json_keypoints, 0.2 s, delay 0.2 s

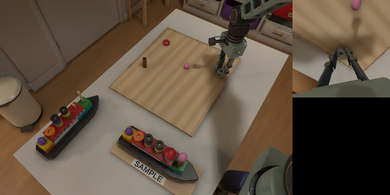R 348 -463 36, -1 0 -100, 80 -60 -1, 32. Base. Camera 218 230 767, 35 -42 -83, -79 -61 -2
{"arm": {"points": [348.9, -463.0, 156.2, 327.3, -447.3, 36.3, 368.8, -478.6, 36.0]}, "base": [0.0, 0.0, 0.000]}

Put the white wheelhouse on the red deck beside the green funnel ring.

{"arm": {"points": [361.6, -443.4, 190.7, 344.6, -431.4, 70.8, 377.1, -455.5, 70.6]}}
